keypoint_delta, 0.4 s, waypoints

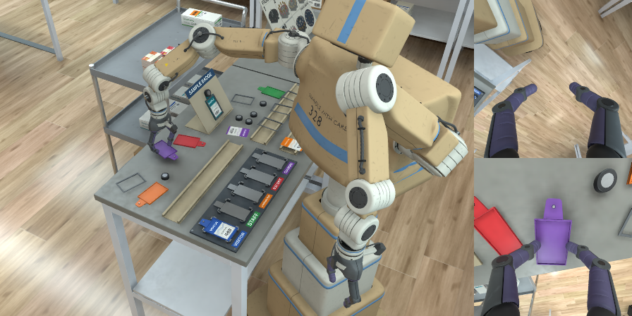R -278 1163 1383, 0 100 0, -71 0 -71, 41, tips 0 -28 146, 0 29 147. L 236 978 645, 0 100 0, 33 0 -94, 53, tips 0 35 146, 0 -35 147. Base. Camera 1204, 0 66 75, 100 0 0

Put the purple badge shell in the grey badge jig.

R500493501490500488511500509t500515495i500476492 L500500500498500505501500496t500500500i500499500
